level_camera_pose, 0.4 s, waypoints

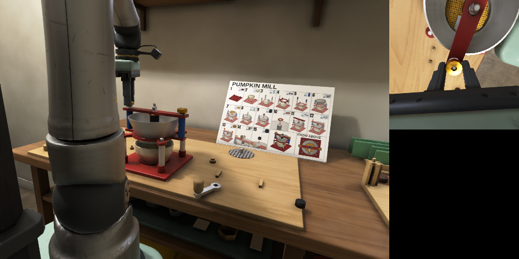R -201 103 694, 0 100 0, 1 0 -100, 29. Base. Camera 1117, 1 26 97, 100 -5 0
R450526423500600500501500400029 B500500500

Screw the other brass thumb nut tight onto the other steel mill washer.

R450526423500600500466500406000 B500501500
